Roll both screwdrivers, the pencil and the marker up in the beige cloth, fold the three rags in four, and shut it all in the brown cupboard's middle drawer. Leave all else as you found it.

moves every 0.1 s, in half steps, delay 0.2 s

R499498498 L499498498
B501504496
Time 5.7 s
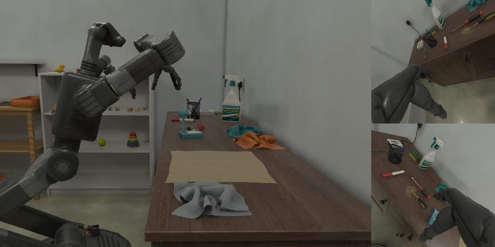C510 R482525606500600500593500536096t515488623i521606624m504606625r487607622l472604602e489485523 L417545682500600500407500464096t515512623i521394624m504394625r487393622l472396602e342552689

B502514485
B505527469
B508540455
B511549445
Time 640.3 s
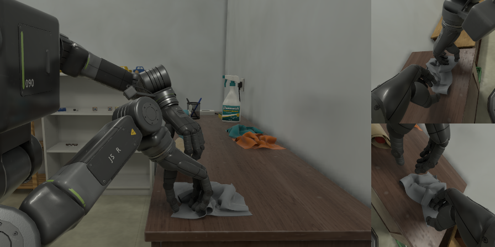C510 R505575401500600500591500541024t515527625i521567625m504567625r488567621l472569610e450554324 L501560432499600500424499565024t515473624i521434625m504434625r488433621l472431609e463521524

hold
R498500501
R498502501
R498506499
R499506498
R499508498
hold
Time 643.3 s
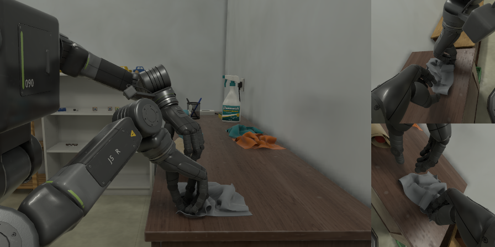C510 R505575401500600500591500541000t515541625i522550625m504549626r488551622l473549609e450554324 L501559432499600500424499565024t515473624i521434625m504434625r488433621l472431609e463521524

R499506498t501508497i499494498m500496498
Rt502513495i499492497
Rt502515495i499491497m501495498
hold
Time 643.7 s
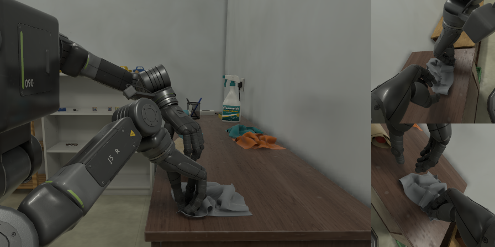C510 R504575401500600500591500541000t514543626i522550626m504548625r488547622l473549609e450554324 L501559432499600500424500565024t515473624i521434625m504434625r488433621l472431609e463521524

hold
Ri498490496
hold
hold
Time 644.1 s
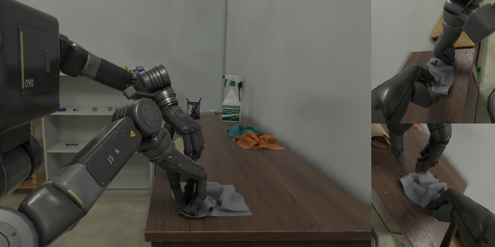C510 R505575401500600500591500541000t514544625i522551626m504547625r488547622l473549609e450554324 L501559432499600500424499565024t515473624i521434625m504434625r488433621l472431609e463521524

hold
hold
hold
hold
R500506500
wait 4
R499504498
hold
hold
R499506498
hold
hold
hold
Rt502519493i499487495m500495498
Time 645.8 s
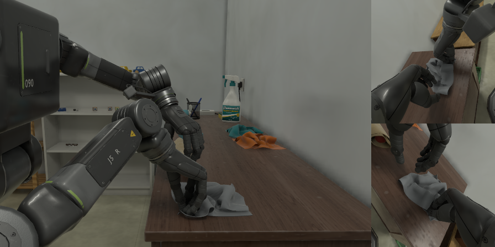C510 R505575401500600500591500541000t514544625i521551626m504547625r488547622l473549609e450554324 L501559432499600500424500565024t515473624i521434625m504434625r488433621l472431609e463521524

Rt503522491i499486494m500494497
Rt503522491i498485494
Rt503522491
R500504500i494489495
hold
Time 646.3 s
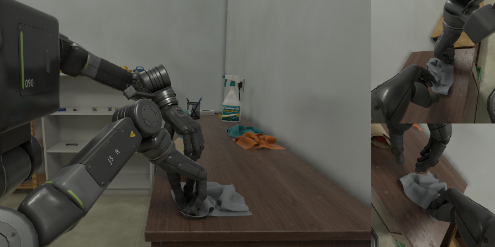C510 R505575401500600500591500541000t514548624i525546624m503546625r488547622l473549609e450554324 L501559432499600500424499565024t515473624i521434625m504434625r488433621l472431609e463521524

hold
Ri500487495
hold
hold
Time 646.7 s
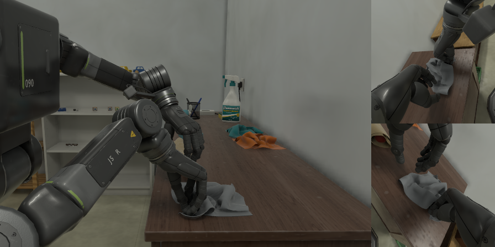C510 R505575401500600500591500541000t512549623i519548625m503546625r488547622l473549609e450554324 L501559432499600500424499565024t515473624i521434625m504434625r488433621l472431609e463521524

hold
R499498498
R499496496
R498490494500498500500
R498482492500496500500
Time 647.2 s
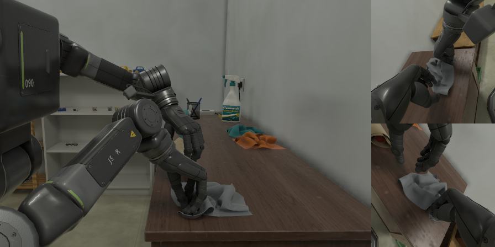C510 R505575401500600500591500541000t512550623i520548625m503547625r488547622l473549609e450554324 L501560432499600500424499565024t515473624i521434625m504434625r488433621l472431609e463521524

R499476490500496500500
R498474486500494500500
R499478482500494500500
R500480477500492500500t503494501i501502500m501504500r500504500l500504500
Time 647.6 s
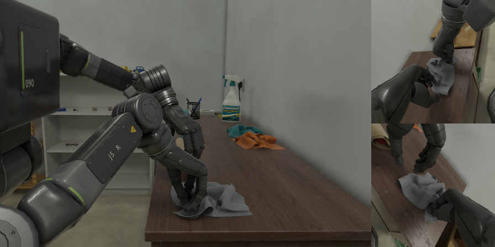C510 R504572399500600500590500543000t512550623i520548625m503547625r488547622l473549609e451552322 L501560432499600500424499565024t515473624i521434625m504434625r488433621l472431609e463521524

R501484473500492500500
R499486469500490500500m501503500r500503500
R498490470500490500500t501496500i500499500
R499490469500490500500i501499500m500502501
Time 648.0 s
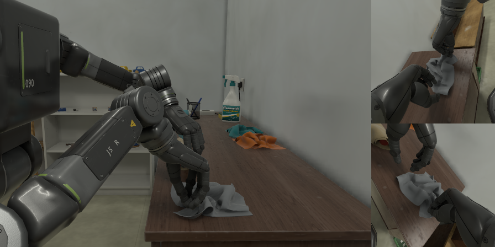C510 R505569394500600500588501548000t513550622i522551625m503548624r488551622l473553609e450549317 L501560432499600500424499565024t515473624i521434625m504434625r488433621l472431609e463521524

R499490469500492500500t500495500m499502501
R499490469500492500500i501500500
R499490469500492500500t499496500m499503502
R499490467500490500500i501501501
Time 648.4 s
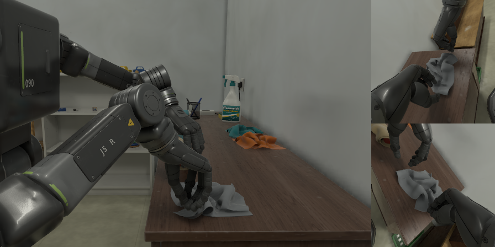C510 R505567387500600500584501554000t514549621i523549625m503548624r488551622l473553609e448546311 L501560432499600500424499565024t515473624i521434625m504434625r488433621l472431609e463521524

R499490467500492500500t499496500i501502501
R499490469500492500500
R499490469500492500500t498496500m499504502
R499490469500490500500
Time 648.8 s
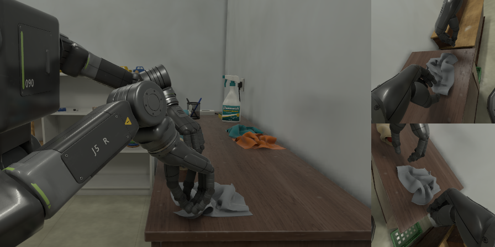C510 R505565381500600500581500559000t514548620i524550626m503548624r488551622l473553609e445542305 L501560432499600500424499565024t515473624i521434625m504434625r488433621l472431609e463521524

R500492471500492500500
R499492475500492500500i500501500
R499494482
R501494487
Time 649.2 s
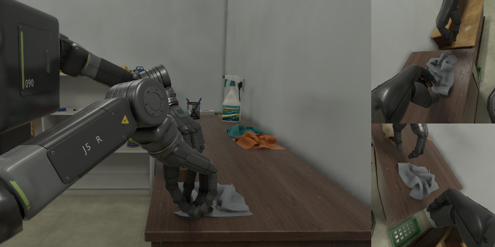C510 R505564376500600500578500563000t513546620i524551626m502551626r488551622l473553609e443538300 L501560432499600500424499565024t515473624i521434625m504434625r488433621l472431609e463521524

R499496496500498500500
Rm500499500
hold
Ri500502501
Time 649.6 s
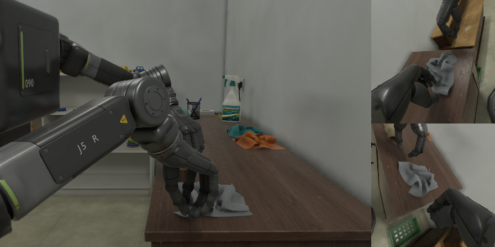C510 R505563375500600500577500564000t512544621i523549625m502551626r488551622l473553609e442536298 L501560432499600500424499565024t515473624i521434625m504434625r488433621l472431609e463521524

Rt500500501
R500498500
Rm501499499
Rt500501500
Rt499500500
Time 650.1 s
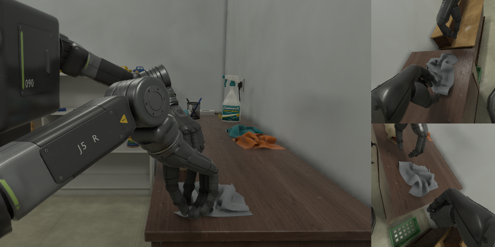C510 R505563375500600500577500564000t512545621i524551626m503551626r488551622l473553609e442536299 L501560432499600500424499565024t515473624i521434625m504434625r488433621l472431609e463521524

R499498504500502500500t499494501i501504501m500503500r499505501l499505501
R500500508500504500500t499483502i500514502m500508499r499514501l499512501
R501500518500508500500t499476502i501519502m500518500r500519501l500520500
R503500526500512500500t501481501i499517501m500513500r501513499l501515499
R505498532500516500500i499513499m501513500r501509499l500510499
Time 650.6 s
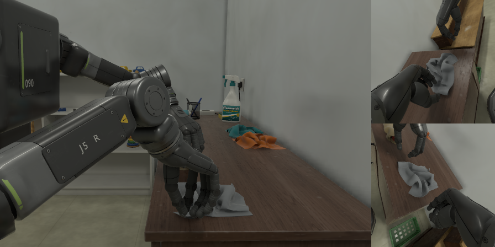C510 R505564377500600500579501561023t511527623i524566628m503563626r487566623l472568610e443537300 L501560432499600500424499565024t515473624i521434625m504434625r488433621l472431609e463521524

R504498536500518500500t502496500i498504498m501506500r500504499l500504500
R505498538499518498500
R505498538499518498500t501500501i499499499
R505500538500518500500t501501501
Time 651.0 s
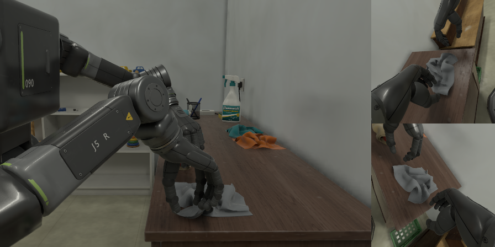C510 R507564383500600500586500552037t513520623i522573626m504572626r488572621l472575609e447542307 L501560432499600500424499565024t515473624i521434625m504434625r488433621l472431609e463521524

R505500538500520500500
R505500538500520500500
R507500538502518499500t501501500i499499499
R506502536500518500500
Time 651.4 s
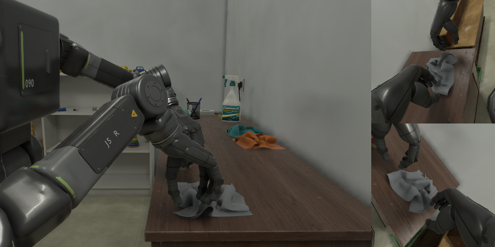C510 R508564391500600500592500540036t514521624i522572626m504572626r487572621l472575610e452547316 L501560432499600500424499565024t515473624i521434625m504434625r488433621l472431609e463521524

R504506534500518500500
R502512530500514500500
R501520525500510500500
R501528516
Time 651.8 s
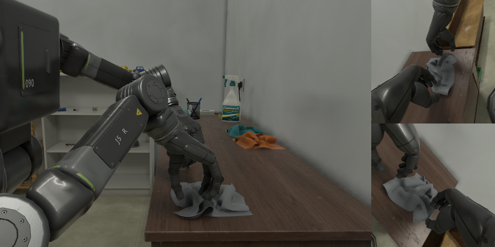C510 R509565397500600500595500531035t515522624i521571625m504572626r487572621l472575610e455551324 L501560432499600500424499565024t515473624i521434625m504434625r488433621l472431609e463521524

R498532509
R499532502
R498528501
R498520501
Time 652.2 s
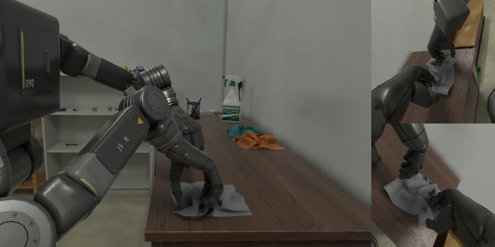C510 R509571399499600500596501529035t515522624i521571625m504572626r487572621l472575610e453553326 L501560432499600500424499565024t515473624i521434625m504434625r488433621l472431609e463521524

R498512501
R500506500
hold
Rm501500499
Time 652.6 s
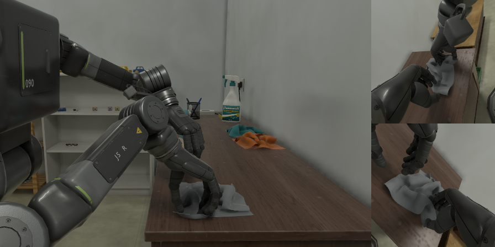C510 R509575399499600500596500529035t515522624i521571625m504572626r487572621l472575610e452554326 L501560432499600500424499565024t515473624i521434625m504434625r488433621l472431609e463521524

R498498499
hold
Rm500501500
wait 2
R500502500
R500504500
hold
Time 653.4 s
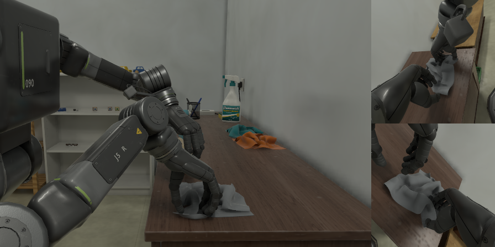C510 R509575399500600500596500529035t515522624i521571625m504572625r487572621l472575610e452554326 L501560432499600500424499565024t515473624i521434625m504434625r488433621l472431609e463521524

R498504499m500500501
hold
hold
Rm499501501
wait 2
Rt500504500i500496500m500496501r500495500l500496500
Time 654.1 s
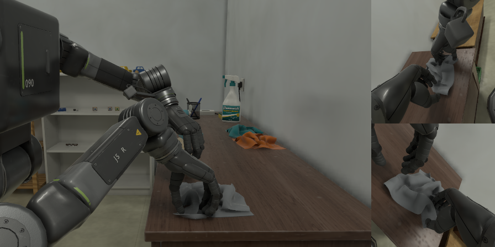C510 R509575399500600500596500529034t515522624i521571625m504571625r487572621l472575610e451554326 L501560432499600500424499565024t515473624i521434625m504434625r488433621l472431609e463521524

hold
Rt500504500m500496500r500495500l500495500
Rt500504500i500496500m500495500r500495500l501495500
Rr500495500l501494500
R498504499t500504500i500496500m500496500r500495500l500494500
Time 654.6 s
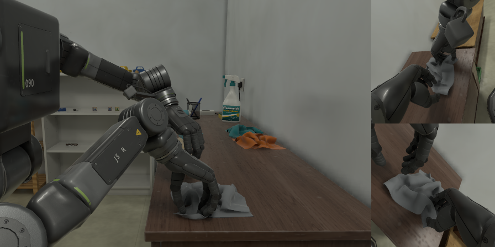C510 R509575399500600500596500529025t515526624i521567625m504567625r487566621l472569610e451554326 L501560432499600500424499565024t515473624i521434625m504434625r488433621l472431609e463521524

Rt500504500i500496500m500496500r500495500l500494500
Rt500504500m500496501r500495500l500494500
Rt500504500i500496500r500495500l500494500
Rt500504500i500496500m500497501r500495500l500494500
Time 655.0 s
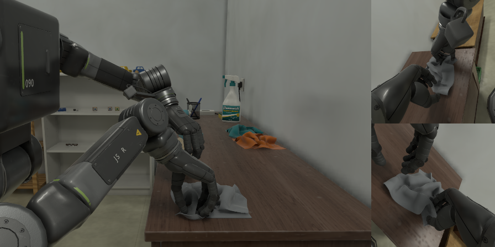C510 R509575399500600500596500529016t515531624i521562625m504561624r487560622l472561610e451554326 L501560432499600500424499565024t515473624i521434625m504434625r488433621l472431609e463521524

Rt500504500i500496500m500496500r500495500l500494500
Rt500504500i500496500m500496500r500495500l500494500
Rt500505500i500496500m500496501r500495500l500494499
Rt500505500i500496500m500497501r500495500l500495499
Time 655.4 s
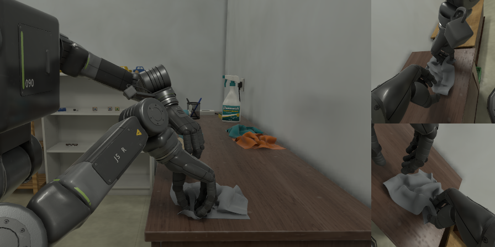C510 R509575399500600500596500529006t515535624i521557625m504555624r487553622l472553610e451554326 L501560432499600500424499565024t515473624i521434625m504434625r488433621l472431609e463521524

Rt500505500i500496500m500496501r500495500
Rt500505500i500496500m500496500
Rt500506500i500495500m500496500
Ri500494499
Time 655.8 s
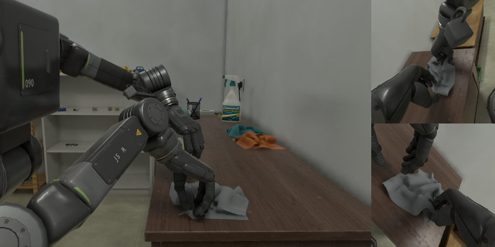C510 R509575399500600500596500529000t515538625i521554626m504552625r487548622l472549609e451554326 L501560432499600500424499565024t515473624i521434625m504434625r488433621l472431609e463521524

Rt500503499i500493498m501500500
R498504499t501510497i500494498m501497499
Rt501514495i499493497m500496498
Rt501517494i499492497m500495498
hold
Rt501516495
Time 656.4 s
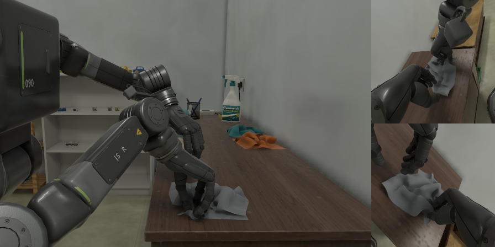C510 R509575399500600500596500529000t516539625i522553626m504552626r487547622l472549609e452554326 L501560432499600500424499565024t515473624i521434625m504434625r488433621l472431609e463521524

hold
hold
hold
hold
hold
R498502499
hold
R498504499
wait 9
R498502499
hold
R498504499
hold
hold
Rt501521492i498488495m501494497
Rt502524491i498486495m501493497
Rt502524490
Rt502524490i499486494
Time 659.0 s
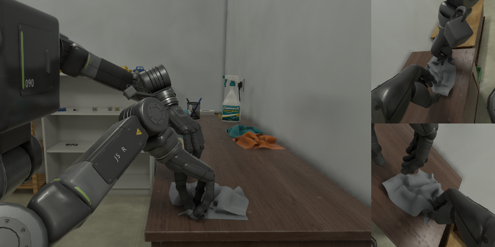C510 R509575399500600500596500529000t515540625i521553626m504552626r487547622l472549609e452554326 L501560432499600500424499565024t515473624i521434625m504434625r488433621l472431609e463521524

hold
hold
hold
hold
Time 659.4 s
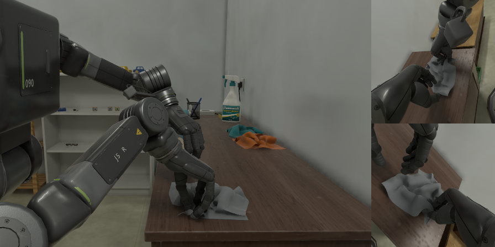C510 R509575399500600500596500529000t516541625i521554626m504552626r487547622l472549609e452554326 L501560432499600500424499565024t515473624i521434625m504434625r488433621l472431609e463521524

R498498499
hold
R497490497500498500500
R496484495500494500500
R497476490500492500500m500492496
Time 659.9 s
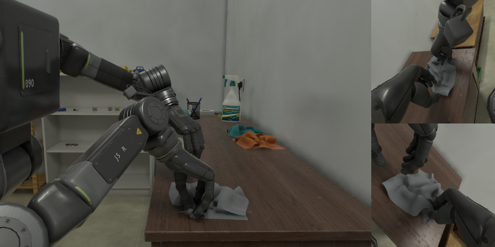C510 R509574399500600500595500530000t516541625i521554626m504552626r487547622l472549609e452554326 L501560432499600500424499565024t515473624i521434625m504434625r488433621l472431609e463521524

R499474488500492500500
R498476484500492500500
R496480480500490500500
R497484476500488500500
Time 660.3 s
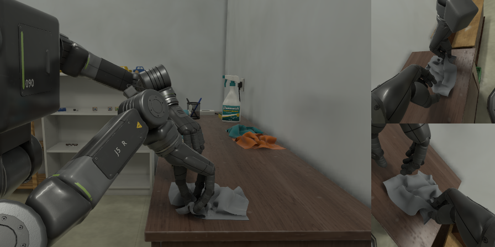C510 R508570397500600500594500534000t515541625i521554626m503550626r487547622l472549609e453551323 L501560432499600500424499565024t515473624i521434625m504434625r488433621l472431609e463521524

R498486471500486500500
R498490470500486500500
R498490470500488500500
R498490470500488500500
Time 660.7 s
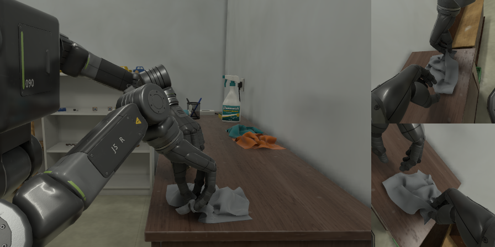C510 R508568392500600500591500542000t515542625i521554626m503550625r487547622l472549609e451548317 L501560432499600500424499565024t515473624i521434625m504434625r488433621l472431609e463521524

R498488470500488500500
R498490470500488500500
R498490470500488500500
R498490470500486500500
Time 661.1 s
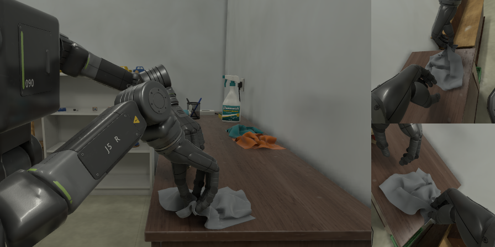C510 R508566386500600500587500549000t515542625i521554626m503550625r487547622l472549609e449545310 L501560432499600500424499565024t515473624i521434625m504434625r488433621l472431609e463521524

R498490470500486500500
R499490473500488500500
R497490476500492500500
R498492484500494500500
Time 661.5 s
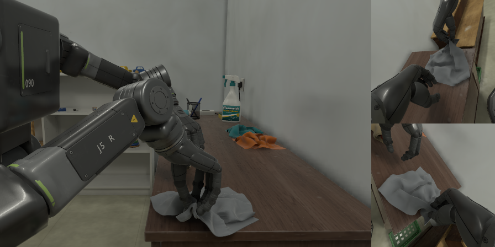C510 R508564380500600499582500557000t515542625i521554626m503550625r487547622l472549609e447540304 L501560432499600500424499565024t515473624i521434625m504434625r488433621l472431609e463521524

R499496490500496500500
R499498496
R499498498
hold
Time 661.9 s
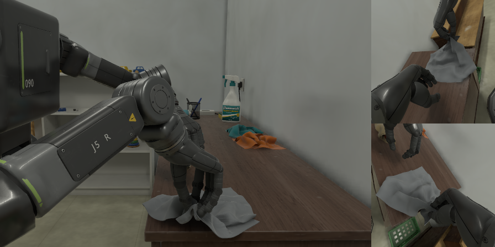C510 R508564377500600500581500559000t515542625i521554626m503550625r487547622l472549609e445539302 L501560432499600500424499565024t515473624i521434625m504434625r488433621l472431609e463521524

hold
R500496500500498500500
R503496497
R508494491500496500500
R513494488500494500500
R516492485500492500500
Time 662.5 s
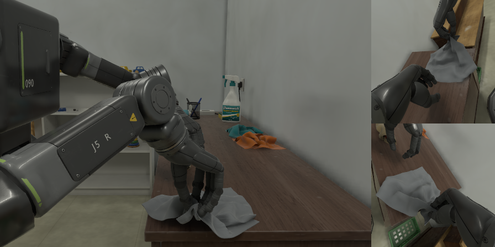C510 R509563377500600500580500560000t515542625i521554626m503550625r487547622l472549609e446538302 L501560432499600500424499565024t515473624i521434625m504434625r488433621l472431609e463521524

R518490482500492500500
R518490482502492499500
R518488482502492499500
R520490482500492500500
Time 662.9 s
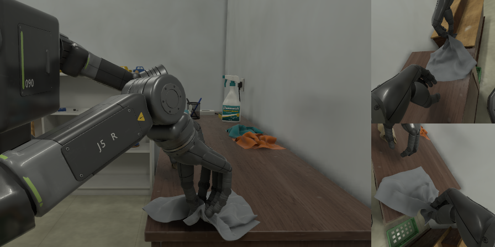C510 R512562374500600500576500565000t515542625i521554626m503550625r487547622l472549609e446536300 L501560432499600500424499565024t515473624i521434625m504434625r488433621l472431609e463521524

R520488482500492500500
R520490482500490500500
R518490482500490500500
R518490482500492500500
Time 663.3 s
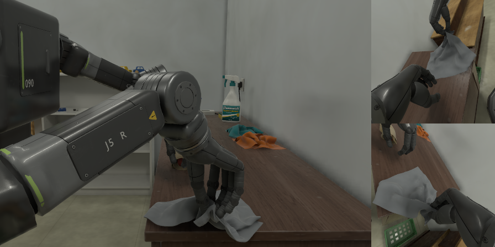C510 R516560370500600500573500569000t515542625i521554626m503550625r487547622l472549609e447533299 L501560432499600500424499565024t515473624i521434625m504434625r488433621l472431609e463521524

R518490482500492500500
R520488482499492498500
R518490482499492498500
R518490482500492500500
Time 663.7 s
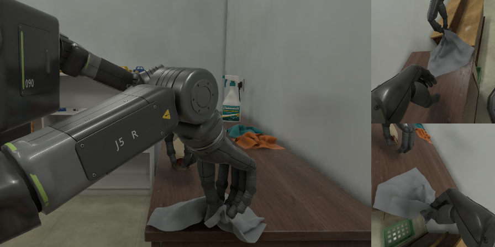C510 R520559367499600500569500573000t515542625i521554626m503550625r487547622l472549609e449532299 L501560432499600500424499565024t515473624i521434625m504434625r488433621l472431609e463521524

R515492485500492500500
R510494491
R505496495500498500500 L498498501
R501496498500498500500
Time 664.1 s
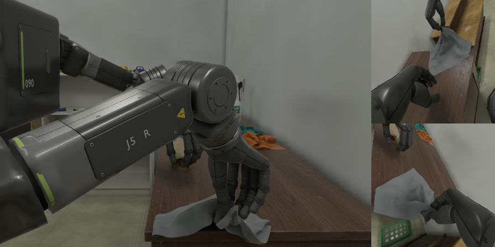C510 R523557363500600500565500576000t515542625i521554626m503550625r487547622l472549609e450530299 L501560432499600500424499565024t515473624i521434625m504434625r488433621l472431609e463521524

hold
hold
hold
hold
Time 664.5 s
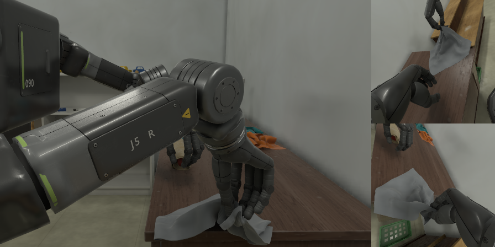C510 R524557363500600500564500577000t515542625i521554626m503550625r487547622l472549609e450530299 L501560432499600500424499565024t515473624i521434625m504434625r488433621l472431609e463521524

hold
R499492502
R501484504500502500500
R503472510
R505462511500504500500
R506452515
R509444516500504500500
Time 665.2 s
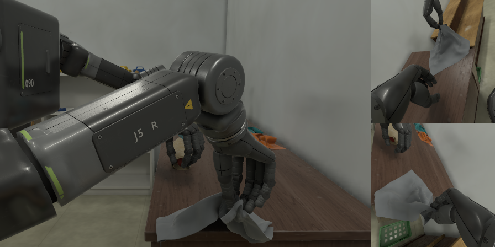C510 R525552364500600500566500575000t515542625i521554626m503550625r487547622l472549609e452529300 L501560432499600500424499565024t515473624i521434625m504434625r488433621l472431609e463521524

R509442518500504500500
R509442518500506500500
R510444520
R511446524499504498500
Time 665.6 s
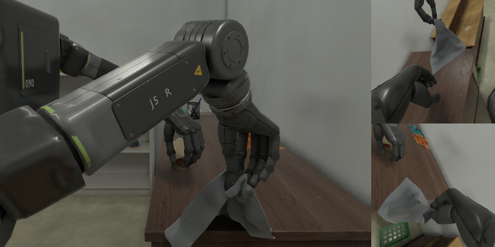C510 R527541368500600500568500573000t515542625i521554626m503550625r487547622l472549609e459526302 L501560432499600500424499565024t515473624i521434625m504434625r488433621l472431609e463521524

R513448530499504498500
R516450533500504500500
R516452535500504500500
R516454535500504500500
